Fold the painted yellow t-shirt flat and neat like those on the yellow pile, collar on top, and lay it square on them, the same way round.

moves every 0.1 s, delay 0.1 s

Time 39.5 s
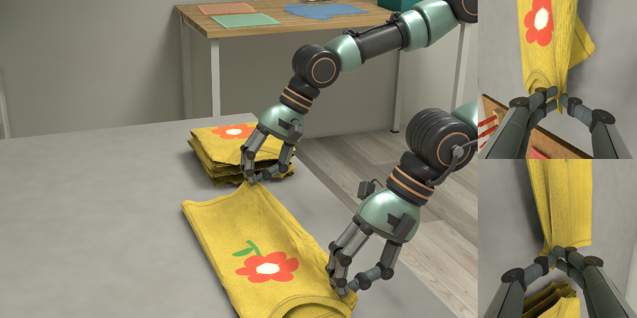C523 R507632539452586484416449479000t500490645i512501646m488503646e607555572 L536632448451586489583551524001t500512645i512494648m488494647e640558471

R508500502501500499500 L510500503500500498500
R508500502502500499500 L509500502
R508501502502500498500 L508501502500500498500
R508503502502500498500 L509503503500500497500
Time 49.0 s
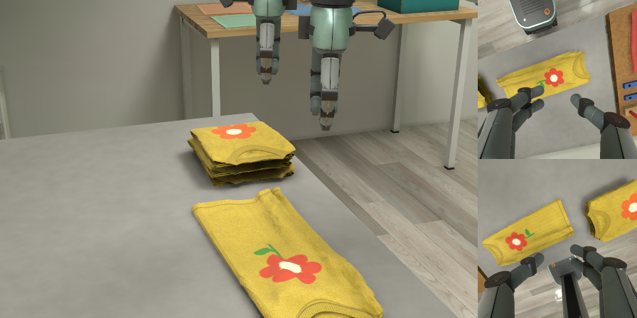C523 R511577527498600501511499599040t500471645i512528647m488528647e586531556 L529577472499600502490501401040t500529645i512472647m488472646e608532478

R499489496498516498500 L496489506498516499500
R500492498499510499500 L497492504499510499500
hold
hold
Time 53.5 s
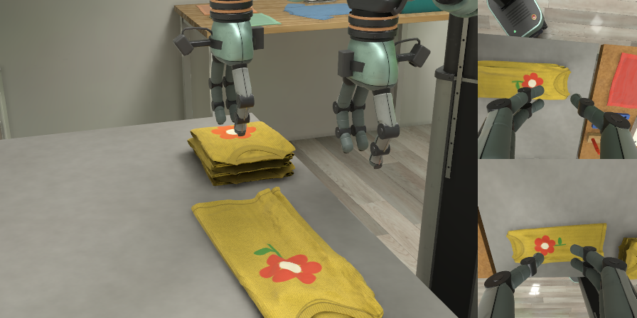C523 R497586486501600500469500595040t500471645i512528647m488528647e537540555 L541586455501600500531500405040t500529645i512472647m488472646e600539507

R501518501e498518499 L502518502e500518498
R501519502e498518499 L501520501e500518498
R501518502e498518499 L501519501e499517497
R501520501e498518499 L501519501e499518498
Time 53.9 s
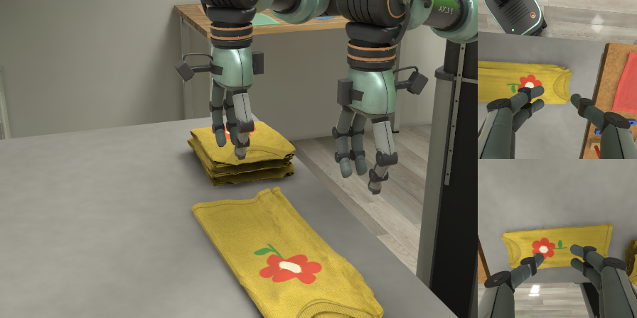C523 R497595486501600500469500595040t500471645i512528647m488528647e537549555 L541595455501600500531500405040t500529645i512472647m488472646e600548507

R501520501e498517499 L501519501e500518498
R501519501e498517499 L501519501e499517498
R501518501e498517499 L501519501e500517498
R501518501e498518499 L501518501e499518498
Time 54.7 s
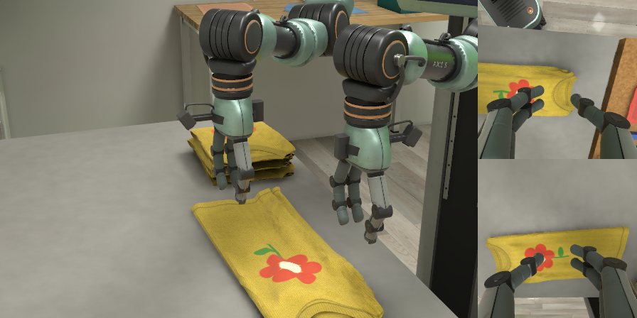C523 R497613486501600500469500595040t500471645i512528647m488528647e537567555 L541613455501600500531500405040t500529645i512472647m488472646e600566507

R501520501e498518499 L501520501e500519498
R501519501e498518499 L501519501e500518498
R501517502e498518499 L501518501e499518498
R501514502e498517499 L501514501e499517498
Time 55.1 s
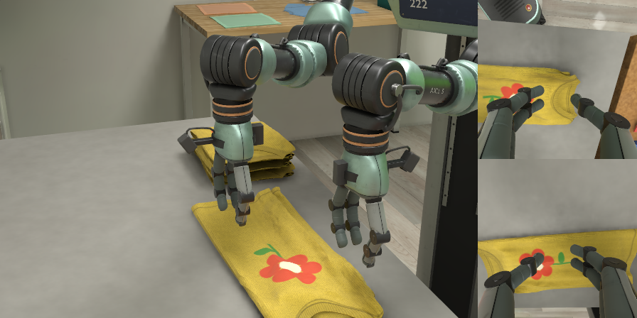C523 R497623486501600500469500595040t500471645i512528647m488528647e537577555 L541622455501600500531500405040t500529645i512472647m488472646e600575507

R501509501e498512498 L501509501e499513498
R501504501
hold
hold
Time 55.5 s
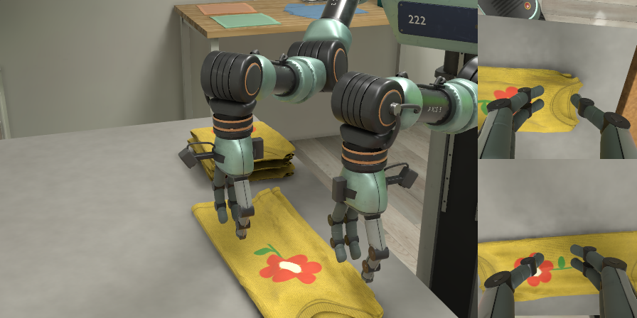C523 R497627486501600500469500595040t500471645i512528647m488528647e537583554 L541627455501600500531500405040t500529645i512472647m488472646e600582507

hold
hold
R501507500 L501500501
R502515499
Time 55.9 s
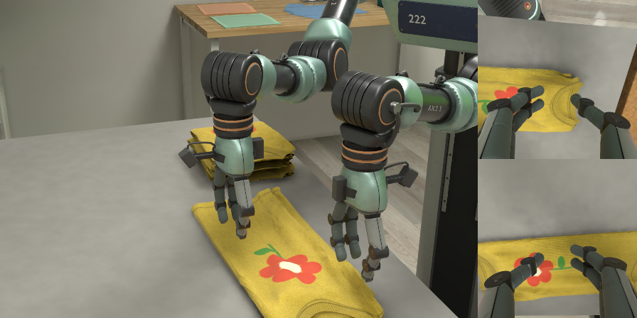C523 R498627486501600500469500595040t500471645i512528647m488528647e537583555 L541627455501600500531500405040t500529645i512472647m488472646e600581507

R502518499500499500500
R502517499
R502516499500499501500
R502515499
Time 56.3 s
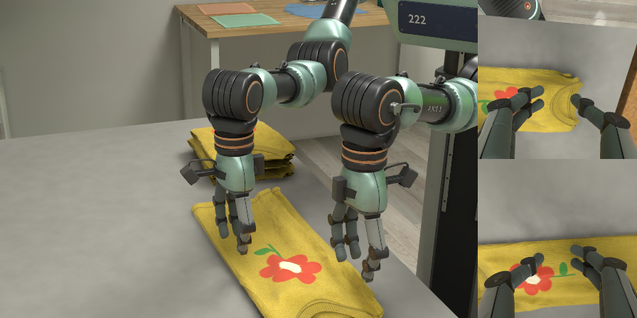C523 R498635485501600500468500595040t500471645i512528647m488528647e537583555 L541627455501600500531500405040t500529645i512472647m488472646e600582507

R502509499
hold
R501499501
hold
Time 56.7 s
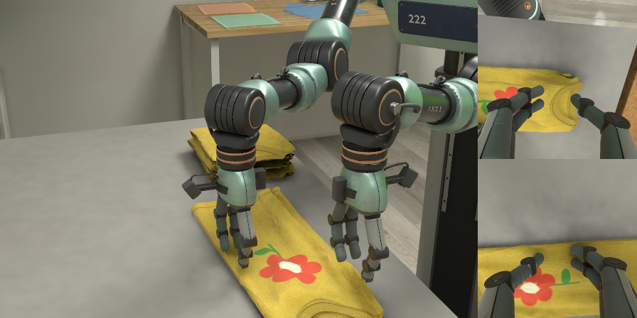C523 R498639484500600500467500594040t500471645i512528647m488528647e537583555 L541627455501600500531500405040t500529645i512472647m488472646e600582507

hold
R501500501
R501502501
R501502501
R501502502
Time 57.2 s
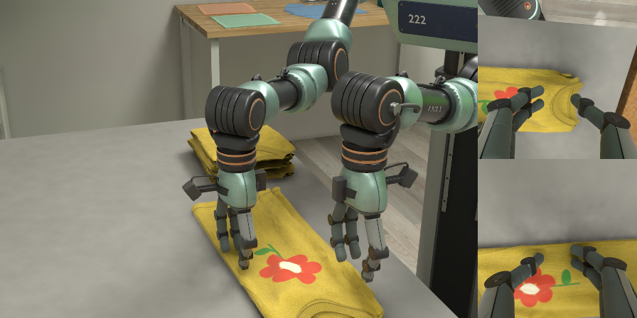C523 R498640484500600500467500594040t500471645i512528647m488528647e537583555 L541627455501600500531500405040t500529645i512472647m488472646e600582507

R501502502
R501502501
R501502501
R500502501
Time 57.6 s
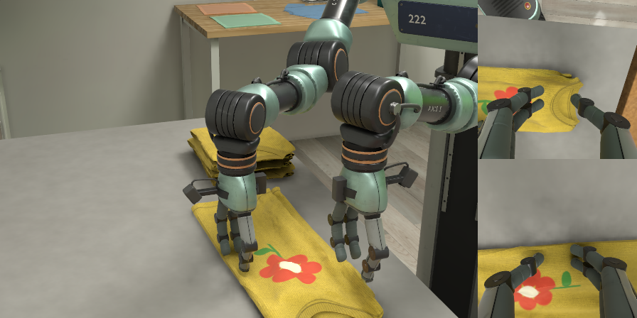C523 R498641484500600500467500594040t500471645i512528647m488528647e537583555 L541627455501600500531500405040t500529645i512472647m488472646e600582507

R500502502
R501502501
hold
Ri500501500
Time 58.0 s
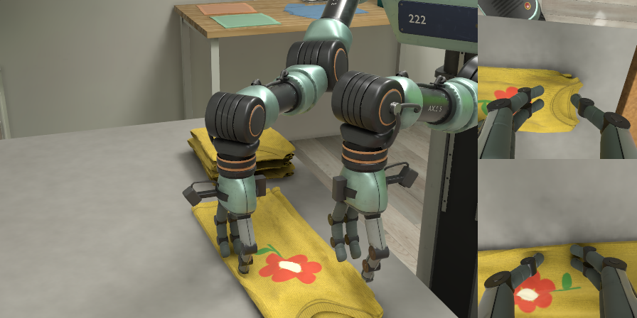C523 R498642484500600500467500594040t500471645i512527647m488528647e537583555 L541627455501600500531500405040t500529645i512472647m488472646e600582507

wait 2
R501501502
hold
R501502502
Ri500501500
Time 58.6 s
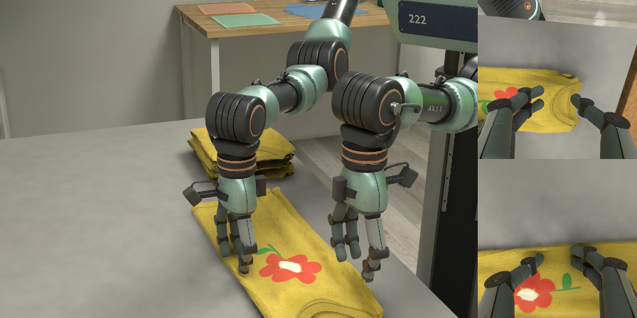C523 R498642484500600500467500594040t500471645i512528646m488528647e537583555 L541627455501600500531500405040t500529645i512472647m488472646e600581507

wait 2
R501502501t500505500i500496500m500495500
hold
Rt500505500
Rt500505500i500496500m500495500
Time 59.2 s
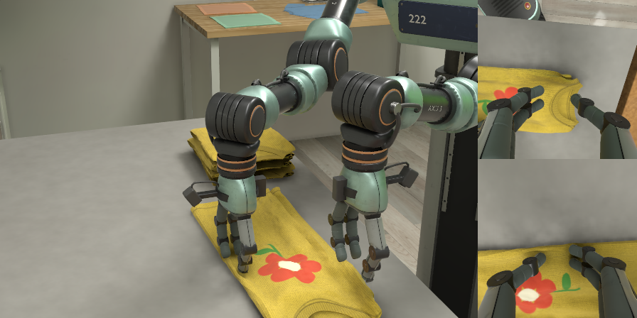C523 R498642484500600500467500594033t500474645i512525646m488525646e537583555 L541627455501600500531500405040t500529645i512472647m488472646e600581507

R501503502t500505500i500496500
R501502502t500505500m500495500
Rt500505500i500496501m500496500
Rt500505500m500496500
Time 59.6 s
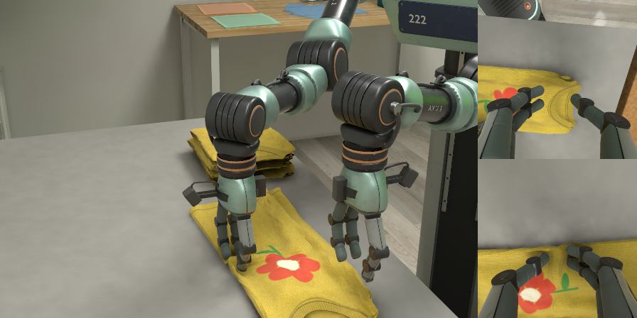C523 R498642484500600500467500594025t500479645i512521646m488521646e537583555 L541627455501600500531500405040t500529645i512472647m488472646e600581507

Rt500505500i500496500m500496500
R501503502t500505500i500495500m500496500
Rt500505500i500495500m500496500
Rt500505500i500496500m500496500
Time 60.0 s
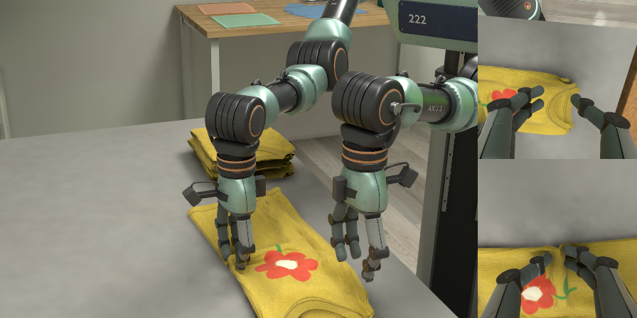C523 R498642484500600500467500594015t500485646i512517646m488517646e537583555 L541627455501600500531500405040t500529645i512472647m488472646e600581507

Rt500505500i500495500m500496500
R501502502t500505500m500495500
Rt500506500i500495500
Rt500506499i500495500m500495500
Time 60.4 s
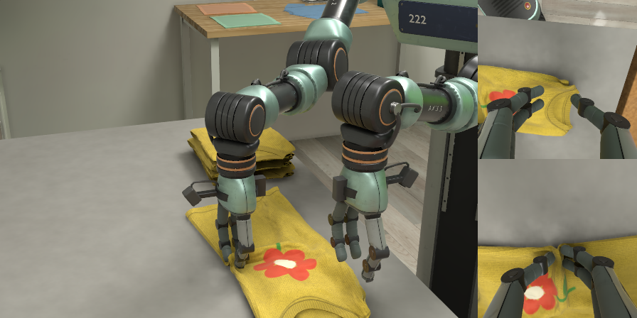C523 R498642484500600500467500594008t500489646i512513647m488514647e537583555 L541627455501600500531500405040t500529645i512472647m488472646e600581507

R502503502t500501499i500495500m500495500
Ri500494500m500494500
Ri500493499m500493499
Ri500493499m500493499
R502502501i500498499m500493499
Rt500512495i500491496m500491496
Rt500523489i500483492m500484492
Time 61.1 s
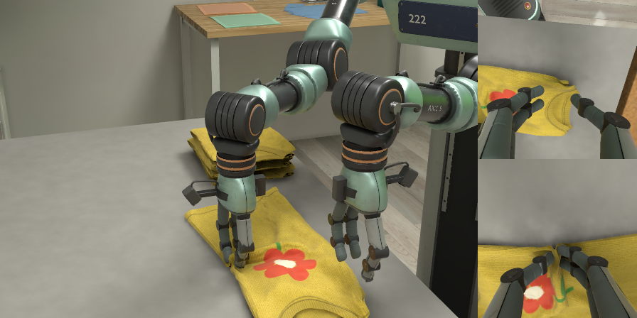C523 R498642485500600500467500594004t500487646i512508647m488509648e537583555 L541627456501600500531500405040t500529645i512472647m488472646e600581507

Rt500530482i500476487m500478487
Ri500477488
Rm500479489
R501502502
hold
R501503501
hold
Rt500528483
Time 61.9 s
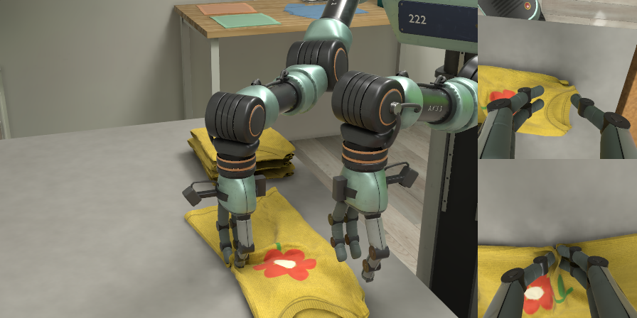C523 R498642484500600500467500594002t500489645i512508647m488508646e537583555 L541627455501600500531500405040t500529645i512472647m488472646e600581507

R501502502
hold
hold
hold
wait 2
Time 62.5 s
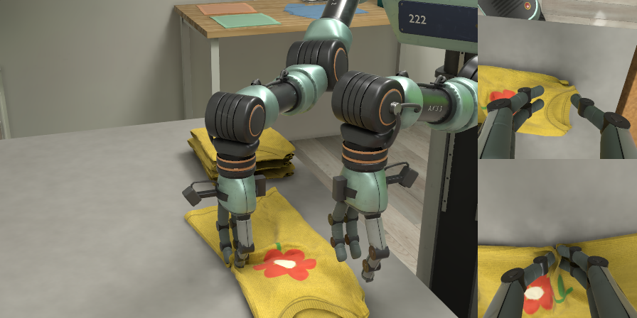C523 R498642484500600500467500594002t500489645i512508647m488508646e537583555 L541627455501600500531500405040t500529645i512472647m488472646e600581507

hold
R502503502
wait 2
R501497502496500499500
R501496502492500498500
R501497503490500499500 L501499501
R502497503489500500500
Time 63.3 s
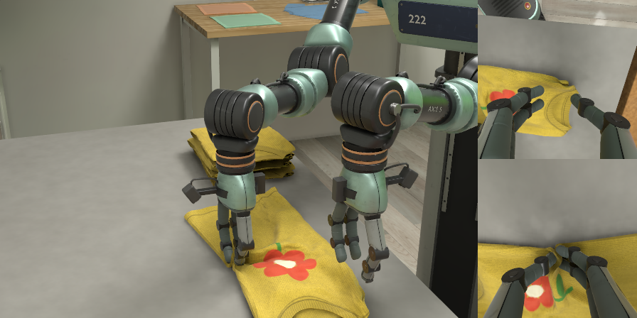C523 R498642484501600494467506594000t500491645i512506646m488507646e538587557 L541627455501600500531500405040t500529645i512472647m488472646e600582507

R502497503489500500500
R501498502488500500500
R500498502488500500500
R500498502489500499500
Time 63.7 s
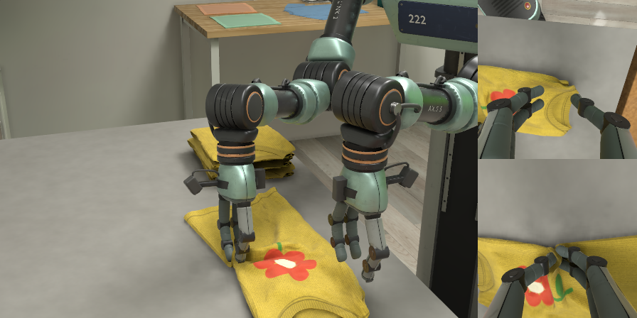C523 R499641485501597477467522592000t500491645i512506646m488507646e541596565 L541627455501600500531500405040t500529645i512472647m488472646e600582507

R501499502489500499500
R501499502488500500500
R501499502488500500500
R501499501488500500500
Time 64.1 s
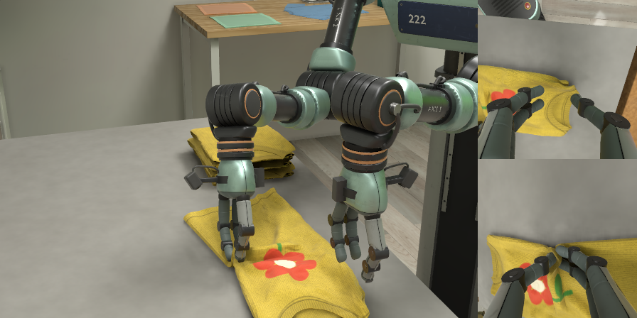C523 R498641485501592461467538587000t500491645i512506646m488507646e543603572 L541627455501600500531500405040t500529645i512472647m488472646e600582507

R501499501489500500500
R500498502489500500500
R500499502488500499500
R501499502488500499500
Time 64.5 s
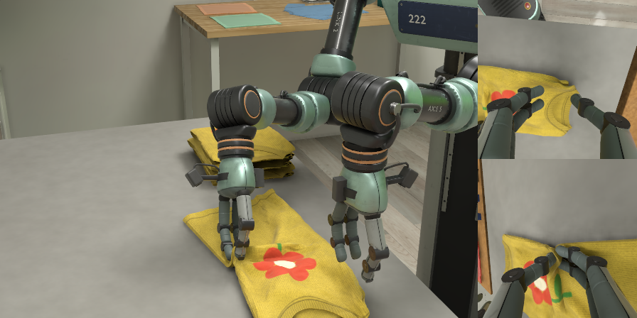C523 R498640485501584446467552579000t500491645i512505646m488507646e544608580 L541627455501600500531500405040t500529645i512472647m488472646e600582507

R501499502488500500500
R501499501489500500500
R501499501494500500500
R501499501498500500500
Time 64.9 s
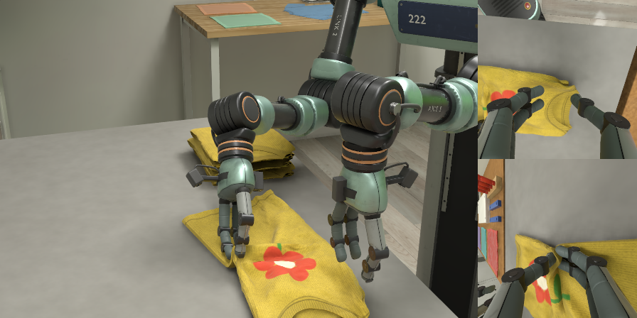C523 R498640485501573432467565569000t500491645i512505646m488507646e545612587 L541627455501600500531500405040t500529645i512472647m488472646e600582507

hold
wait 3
R501499500
R501499499 B499499500
R501498497 B498498500
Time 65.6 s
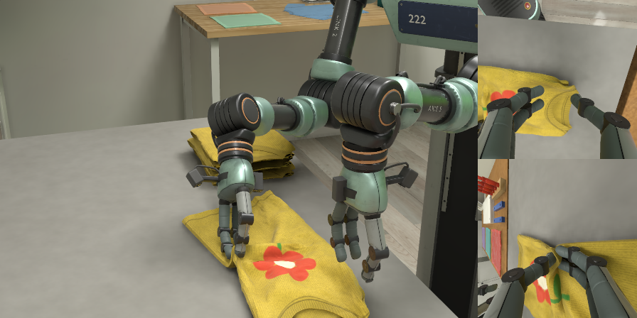C523 R498640485501572431467566568000t500491645i512505646m488507646e545612588 L541627455501600500531500405040t500529645i512472647m488472646e600581507

R502498497 B498497500
R502499496 B497496500
R502500495 B496494501
R503499494 B495493501
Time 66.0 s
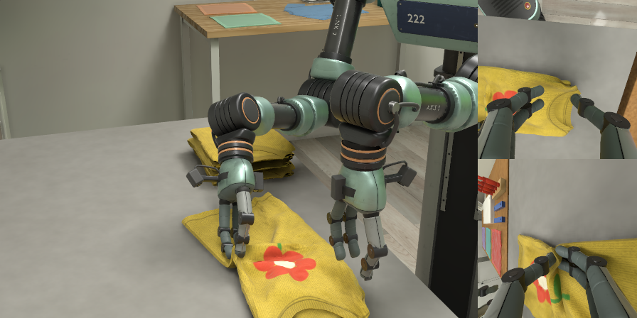C523 R498640485501572431467566568000t500491645i512505646m488507646e545612588 L540627457501600500531500405040t500529645i512472647m488472646e600582508

R503498493 B495493500
R503498491 B494492500
R503499490 B493491501
R503499490 B493490501
